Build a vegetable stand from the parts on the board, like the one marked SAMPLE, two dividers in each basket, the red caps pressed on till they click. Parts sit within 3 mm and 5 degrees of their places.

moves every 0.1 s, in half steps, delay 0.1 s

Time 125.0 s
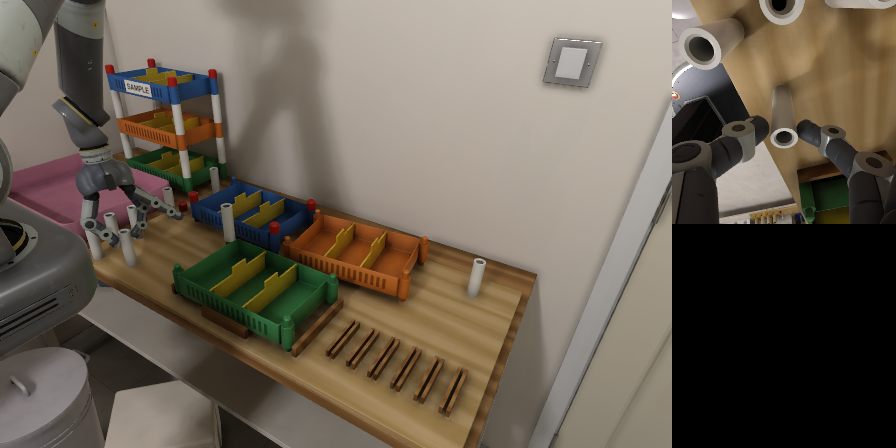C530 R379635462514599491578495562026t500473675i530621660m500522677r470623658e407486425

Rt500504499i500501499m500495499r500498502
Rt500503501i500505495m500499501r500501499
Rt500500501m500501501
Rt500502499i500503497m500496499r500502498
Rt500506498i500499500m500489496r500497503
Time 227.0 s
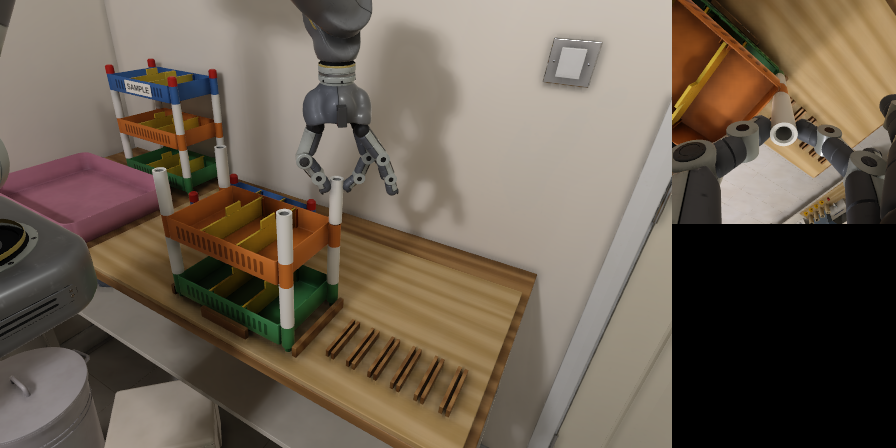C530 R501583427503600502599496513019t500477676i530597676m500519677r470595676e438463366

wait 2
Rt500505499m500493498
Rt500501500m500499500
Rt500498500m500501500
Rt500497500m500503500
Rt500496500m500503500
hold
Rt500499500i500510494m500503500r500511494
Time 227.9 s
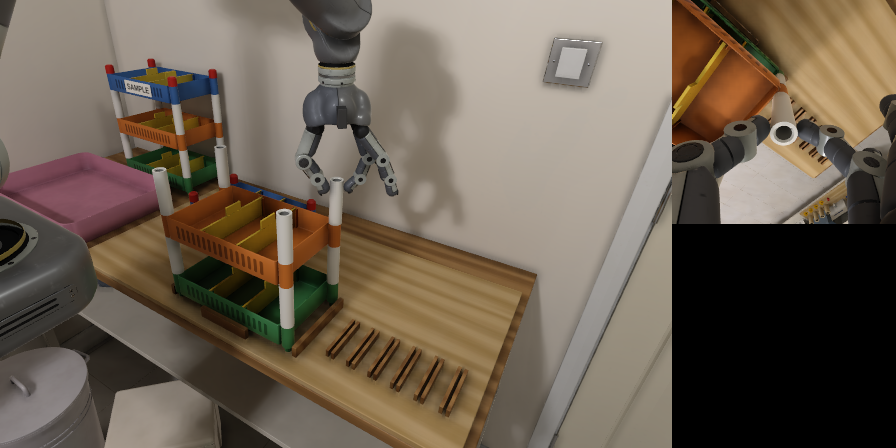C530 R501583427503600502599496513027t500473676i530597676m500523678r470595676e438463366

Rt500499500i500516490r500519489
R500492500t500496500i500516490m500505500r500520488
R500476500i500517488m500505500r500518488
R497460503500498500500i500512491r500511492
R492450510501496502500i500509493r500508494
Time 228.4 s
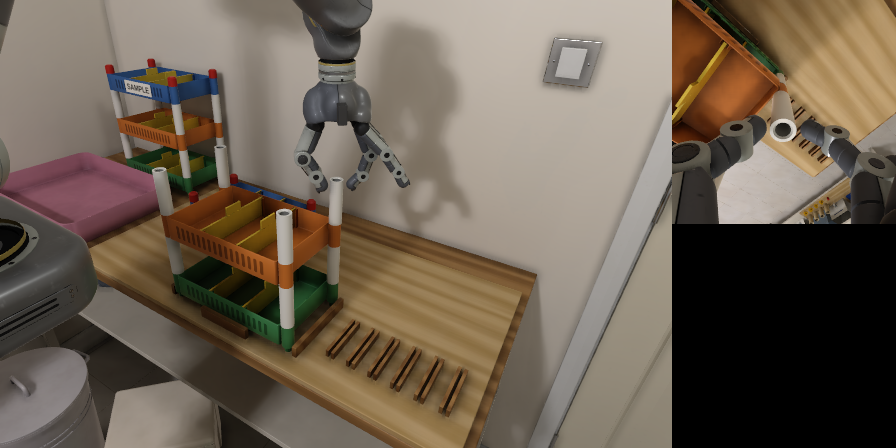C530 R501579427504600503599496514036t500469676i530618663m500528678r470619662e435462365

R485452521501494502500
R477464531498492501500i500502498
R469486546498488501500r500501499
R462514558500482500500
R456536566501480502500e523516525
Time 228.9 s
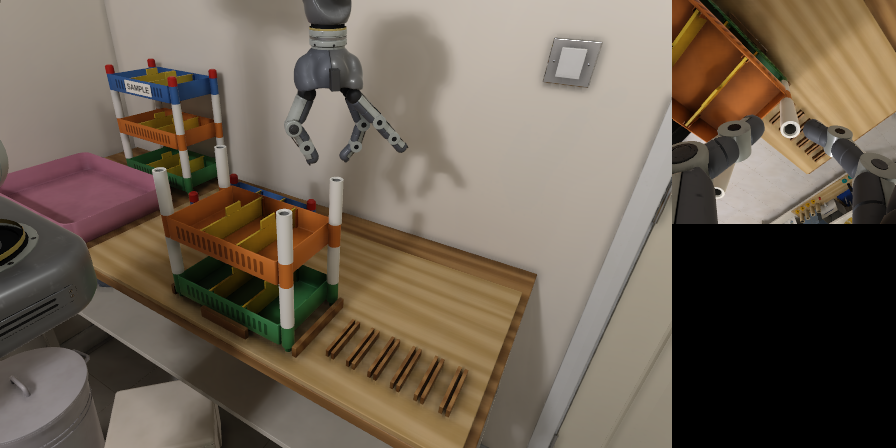C530 R495571436503600503597497522038t500468676i530624657m500529678r470624658e433461368

R453548571499480502500e531522531
R453550571500480500500e527524538
R451552572500478500500e524524541
R451550572500478500500e525528545
R453552571500480500500
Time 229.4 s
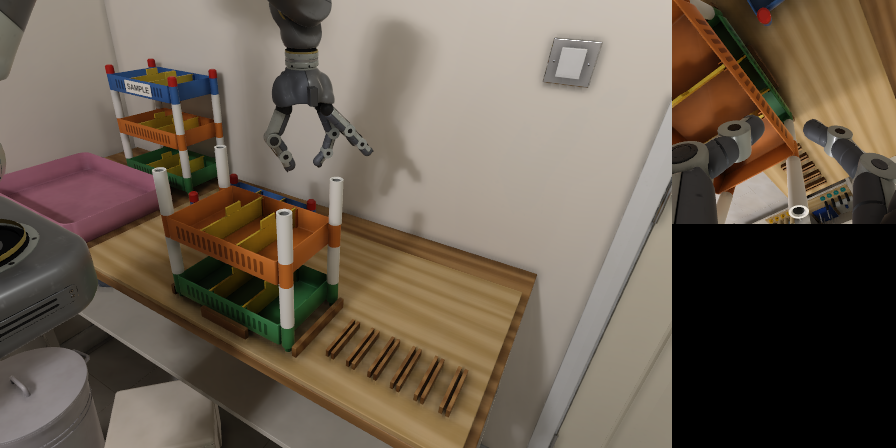C530 R482584456501600502591498542038t500468676i530624657m500529678r470624657e441469379

R453554571500480500500
R451552572502480499500
R451550572502478499500
R453550571500478500500
R453552571500480500500
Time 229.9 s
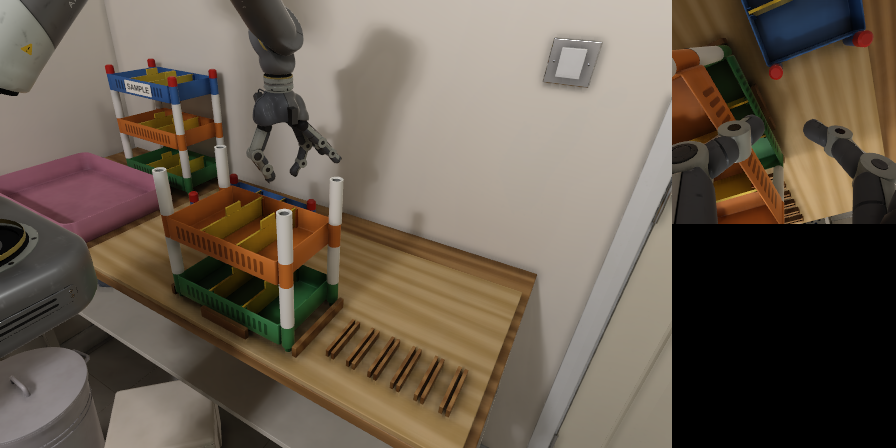C530 R468599476501600501580499559038t500468676i530624657m500529678r470625657e445479396

R451552572500480500500
R451552570500480500500
R453552569502480499500e501554558
R453552571502480499500
R455552569502480499500
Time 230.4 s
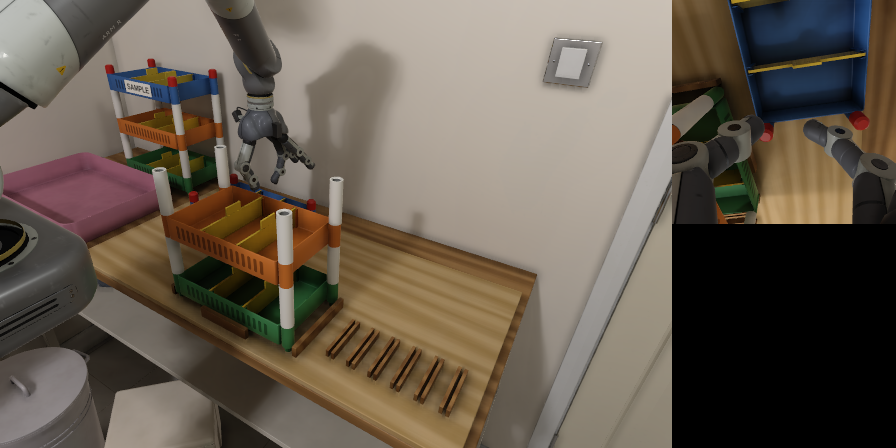C530 R455614496500600500567500574038t500468676i530624657m500529678r470625657e445495414

R456552564500480500500
R462550556500484500500
R474544540502488499500
R486534523502492499500
R494522510
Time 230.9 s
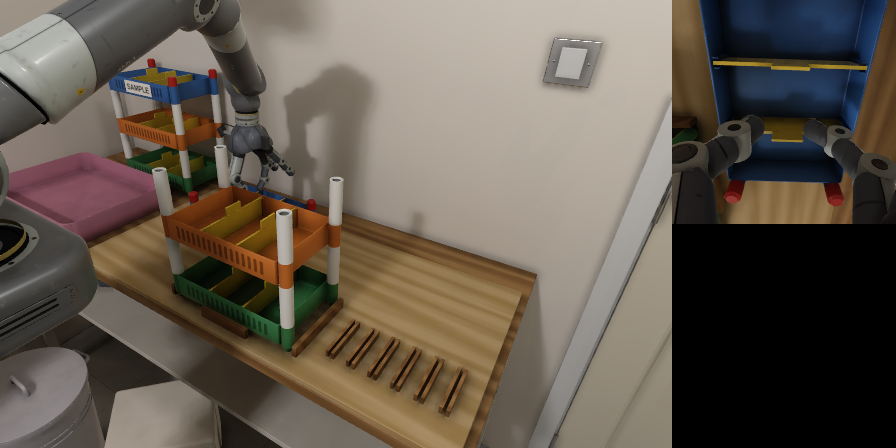C530 R445627510500600499555501583038t500468676i530624657m500529678r470625657e441507425

hold
hold
hold
hold
Rt500495501m500505501
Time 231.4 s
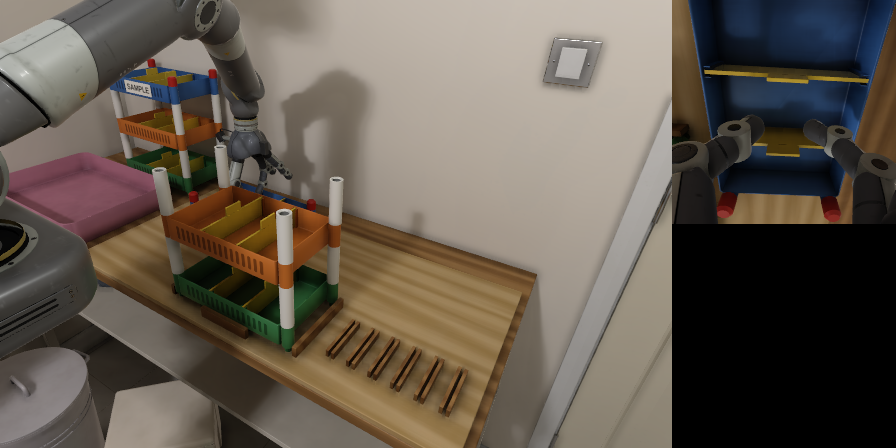C530 R444630511500600500554500584038t500468676i530624657m500529678r470625657e441509427

Rt500473504i500499501m500527503r500499501
Rt500443498i500497502m500548500r500496502
Rt500427485i500495502m500572486r500498500
Rt500436476m500562480r500498500
Ri500498501r500498501
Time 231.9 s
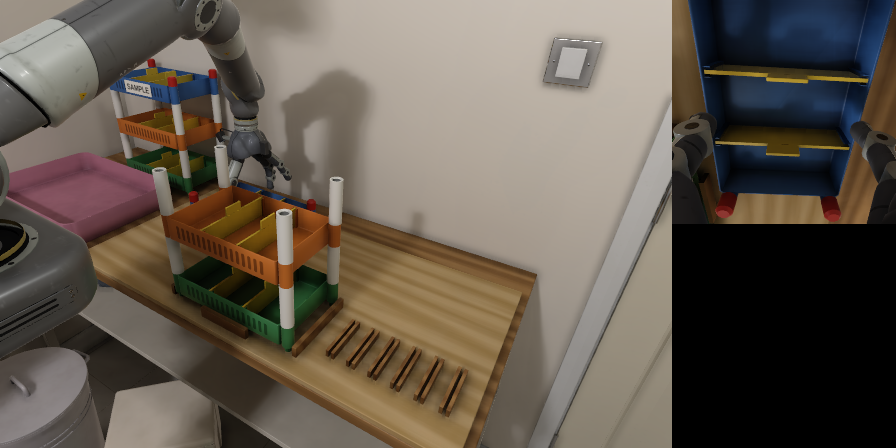C530 R444630511500600500554500584152t500400669i530619660m500601671r470621659e441509427

Rm500518489
Rt500493495r500498501
Rt500494496
hold
Rt500497497
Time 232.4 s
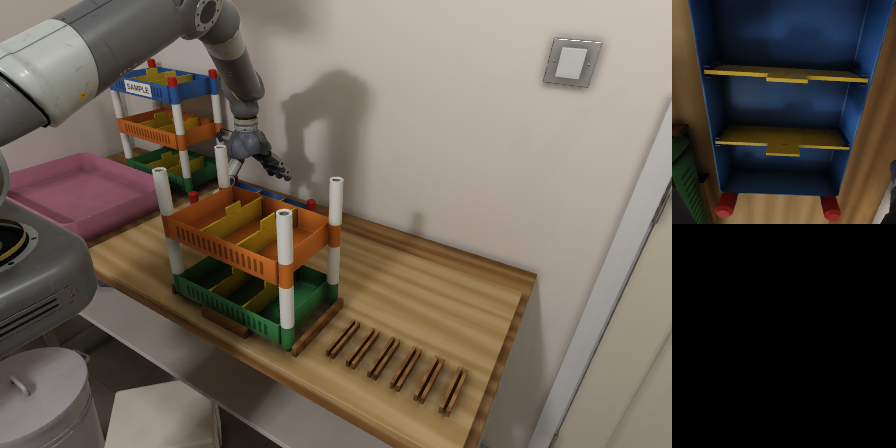C530 R444629511500600500554500584152t500381657i530619660m500618660r470618660e441509427

R500514500t500506506i500494503m500494503r500494503
R498538501t500506505
R498550501t500506505m500494503r500494503
R498544501t500505504i500496502m500495504r500495504
R500528500i500496503m500496503r500496503
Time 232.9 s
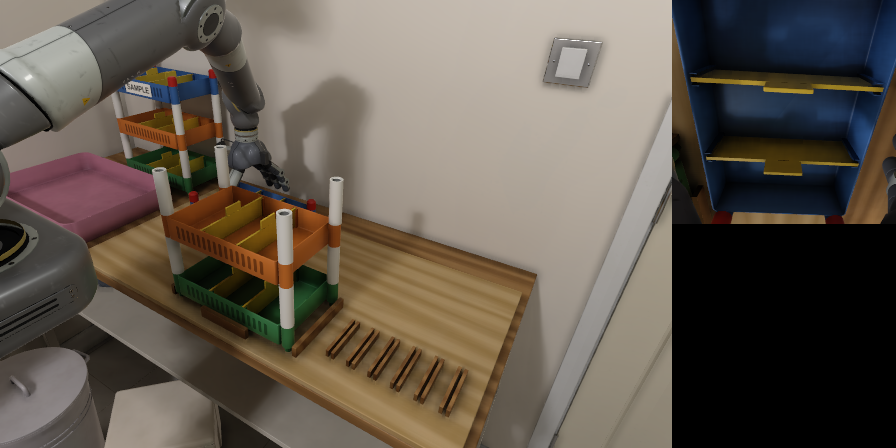C530 R444639512500600500554500584152t500387662i530612664m500611664r470611664e441515429

R499518498t500502501i500500499m500499501r500499501
R500510500t500501501i500498502m500499501r500499501
Ri500498501
hold
Rt500505504i500495504m500494504r500495504
Rt500513509i500488508m500486509r500486509
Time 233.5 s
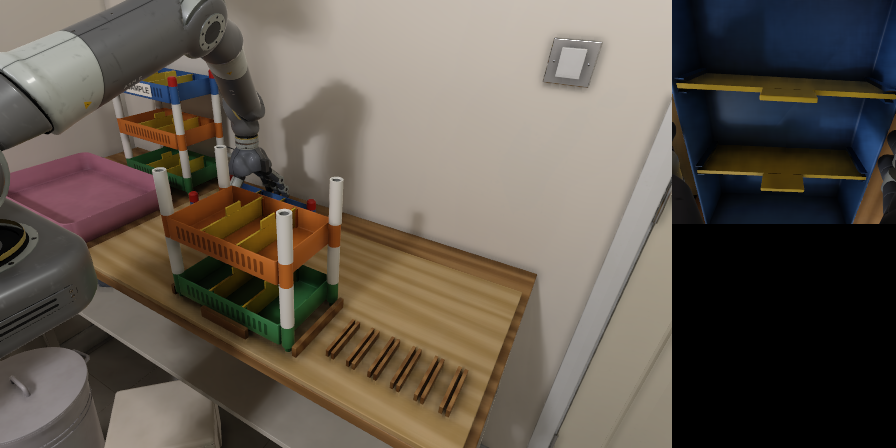C530 R444641512500600500554500584152t500389664i530608666m500609666r470609666e441516430

Rt500514509i500488508m500487509r500486509
Rt500514509i500488508m500492505r500487508
Rt500504502i500501499m500499500r500499500
Rt500512505i500497500m500496501r500495501
Rt500519508i500493502m500492503r500491503
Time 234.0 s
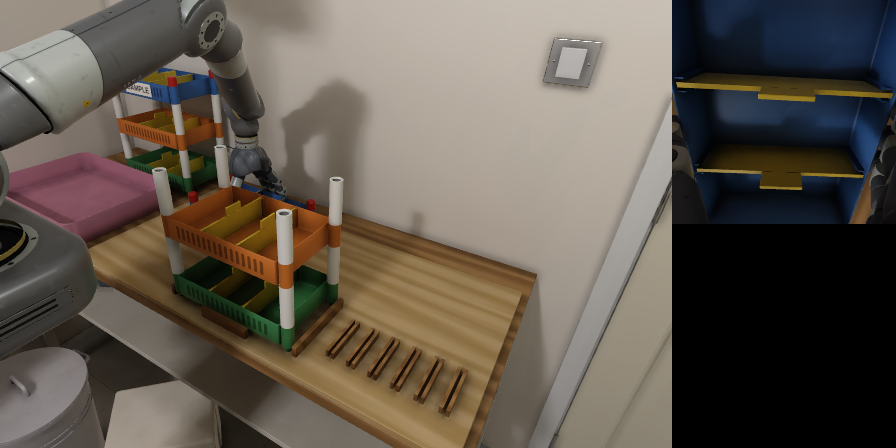C530 R444641512500600500554500584152t500396669i530602672m500601672r470601672e441516430

Rt500521509i500491504m500489505r500489505
Ri500491504r500488505
Rt500518508m500489505
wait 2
R500486500
R500470500e506484490
R504448499
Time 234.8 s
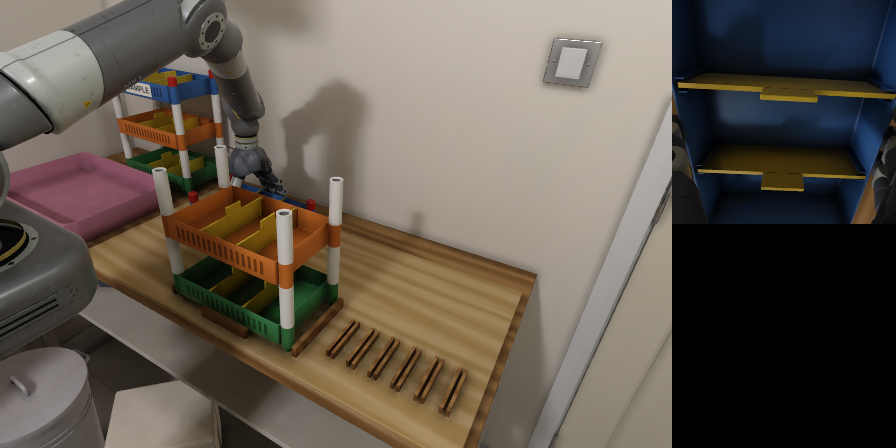C530 R444639512500600500554500584152t500398670i530601671m500601672r470600672e442515429

R510430493
R521418486
R533412476
R541412468
R544412463
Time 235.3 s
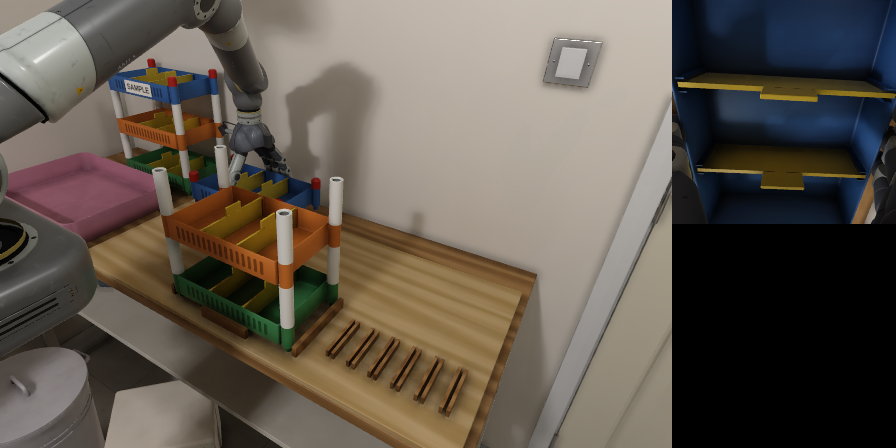C530 R450619508500600501554499584152t500398670i530601671m500601672r470600672e443500420

R544412463
R541410462e511452449
R539410460
R536412459
R532410458
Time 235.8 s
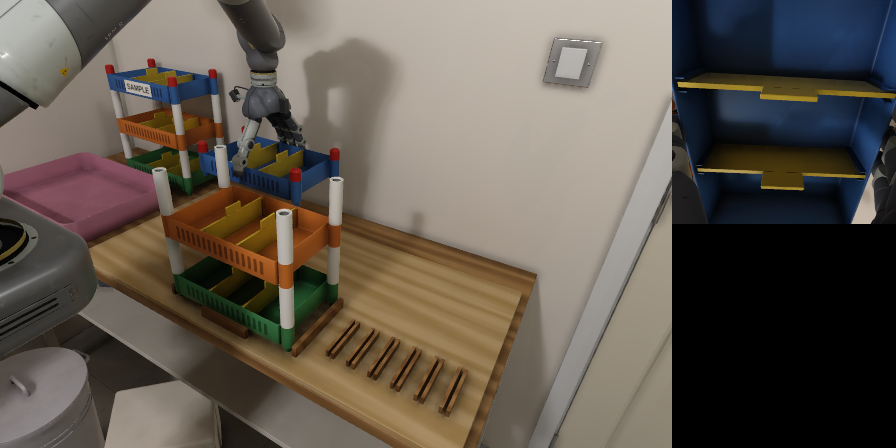C530 R461595497500600501554499584152t500398670i530601671m500601672r470600672e445486405

R529410457
R528408457
R526408458
R525410454
R522416446
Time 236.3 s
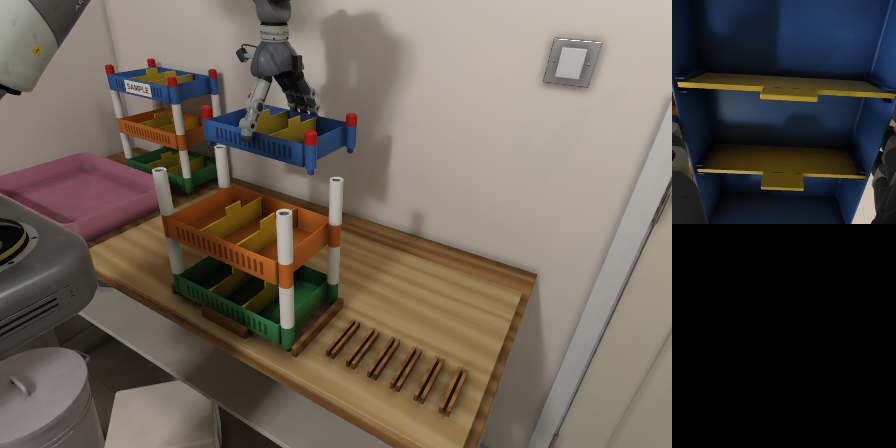C530 R469570485500600501554499584152t500398670i530601671m500601672r470600672e440473392

R519432433500498500500e482462441
R515448419t500517508i500491505m500488505r500488506
R505464407
R496474402
R483482401
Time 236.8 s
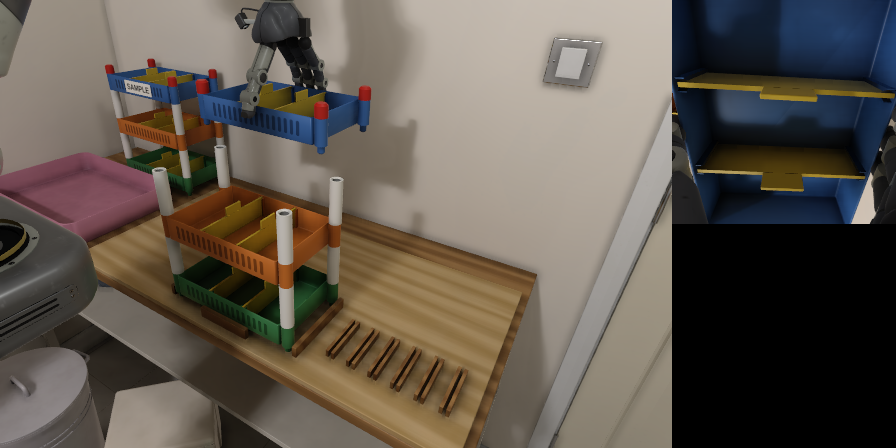C530 R472555463500600501553499585152t500397670i530600672m500600672r470600672e430461373

R473484402
R466486408
R462490415496498501500
R464500431
R471508448
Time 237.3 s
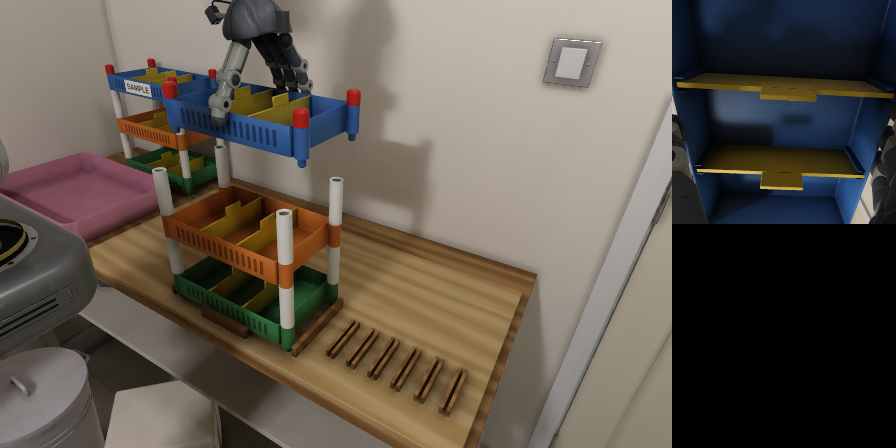C530 R464552438501600501552499585152t500397670i530600672m500600672r470600672e406453361

R480520464
R485530477
R493532490
R499528498
R500516500
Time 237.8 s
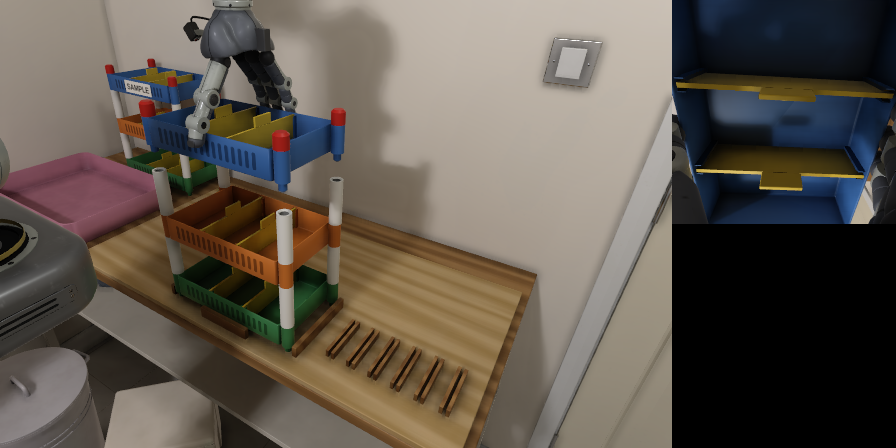C530 R459559430500600500553500585152t500397670i530600672m500600672r470600672e403452360

hold
hold
Ri500492503m500490505r500489505
R502500499
R500514500502500501500
